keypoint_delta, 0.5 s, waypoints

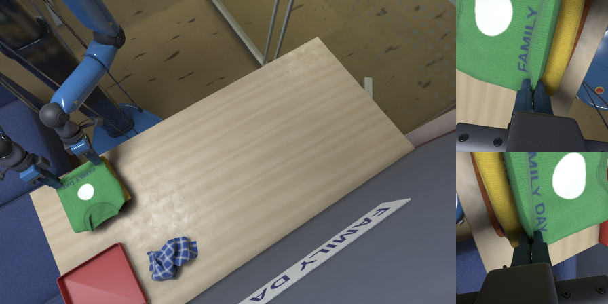R -614 893 153, 29 89 -35, 51 -45 -73, 6. L -487 893 240, 14 92 -37, -53 39 76, 6. Base. Camera 993, 0 96 29, 100 0 0

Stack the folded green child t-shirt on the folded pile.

R492504507503498496499502503 L493505507502498497497502504 B500500500
